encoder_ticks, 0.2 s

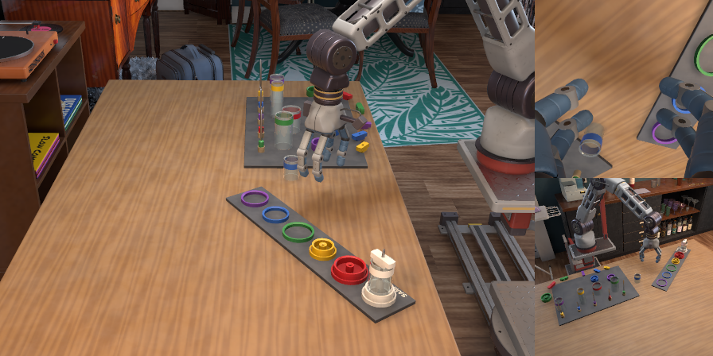R joints -30 29 93 0 57 -25, 814 288 95, 2 0 -100, 57 82 1, 70, tips 19 -43 147, 18 43 146, -18 43 146, -18 -43 147. Torso joints 344. Base. Camera 943 1577 772, -1 -88 -48, -100 0 1
1712,2383,3106,2043,2693,1761,70,19,-43,147,18,43,146,-18,43,146,-18,-43,147,344,0,0,2048

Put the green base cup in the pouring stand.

1762,2344,3164,2039,2675,1715,71,19,-43,147,18,44,146,-18,44,146,-18,-43,147,344,0,0,2048
